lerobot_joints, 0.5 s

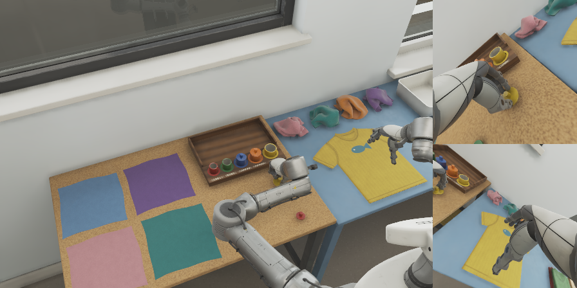R joints 42 71 -13 136 68 -100 58, 549 -331 207, 0 0 -100, 100 0 0, 104, tips 9 -10 133, 25 112 135, 7 113 135, -11 113 131. L joints 80 36 -82 103 46 -77 90, 695 6 28, 0 0 -100, -100 0 0, 22, tips 15 -32 134, 26 -70 136, 7 -70 136, -11 -44 72. Torso joints 564. Base. Camera -161 619 1338, 64 -25 -73, -38 -93 -2
{"right_j1.pos": 42.1, "right_j2.pos": 71.2, "right_j3.pos": -12.5, "right_j4.pos": 135.5, "right_j5.pos": 68.3, "right_j6.pos": -100.0, "right_j7.pos": 58.3, "right_grip.pos": 100, "right_thumb_x.pos": 8.8, "right_thumb_y.pos": -10.0, "right_thumb_z.pos": 133.1, "right_index_x.pos": 24.9, "right_index_y.pos": 112.2, "right_index_z.pos": 134.9, "right_middle_x.pos": 6.5, "right_middle_y.pos": 112.7, "right_middle_z.pos": 135.3, "right_ring_x.pos": -11.4, "right_ring_y.pos": 113.1, "right_ring_z.pos": 131.3, "left_j1.pos": 79.6, "left_j2.pos": 36.0, "left_j3.pos": -81.8, "left_j4.pos": 102.8, "left_j5.pos": 45.9, "left_j6.pos": -77.3, "left_j7.pos": 90.2, "left_grip.pos": 21, "left_thumb_x.pos": 15.4, "left_thumb_y.pos": -31.6, "left_thumb_z.pos": 134.4, "left_index_x.pos": 25.6, "left_index_y.pos": -69.8, "left_index_z.pos": 135.8, "left_middle_x.pos": 7.1, "left_middle_y.pos": -70.1, "left_middle_z.pos": 135.8, "left_ring_x.pos": -10.7, "left_ring_y.pos": -43.5, "left_ring_z.pos": 71.7, "t1.pos": 564.5, "forward.pos": 0.0, "left.pos": 0.0, "turn_left.pos": 0.0}

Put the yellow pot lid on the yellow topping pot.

{"right_j1.pos": 42.1, "right_j2.pos": 71.2, "right_j3.pos": -12.5, "right_j4.pos": 135.5, "right_j5.pos": 68.3, "right_j6.pos": -100.0, "right_j7.pos": 58.3, "right_grip.pos": 100, "right_thumb_x.pos": 8.8, "right_thumb_y.pos": -9.9, "right_thumb_z.pos": 133.1, "right_index_x.pos": 24.9, "right_index_y.pos": 112.2, "right_index_z.pos": 134.9, "right_middle_x.pos": 6.5, "right_middle_y.pos": 112.7, "right_middle_z.pos": 135.4, "right_ring_x.pos": -11.4, "right_ring_y.pos": 113.0, "right_ring_z.pos": 131.4, "left_j1.pos": 79.6, "left_j2.pos": 36.0, "left_j3.pos": -81.8, "left_j4.pos": 102.8, "left_j5.pos": 45.9, "left_j6.pos": -77.3, "left_j7.pos": 90.2, "left_grip.pos": 0, "left_thumb_x.pos": 17.2, "left_thumb_y.pos": -40.6, "left_thumb_z.pos": 134.4, "left_index_x.pos": 25.8, "left_index_y.pos": -56.3, "left_index_z.pos": 135.1, "left_middle_x.pos": 7.1, "left_middle_y.pos": -57.9, "left_middle_z.pos": 134.8, "left_ring_x.pos": -10.6, "left_ring_y.pos": -43.5, "left_ring_z.pos": 71.8, "t1.pos": 564.5, "forward.pos": 0.0, "left.pos": -0.1, "turn_left.pos": 0.0}
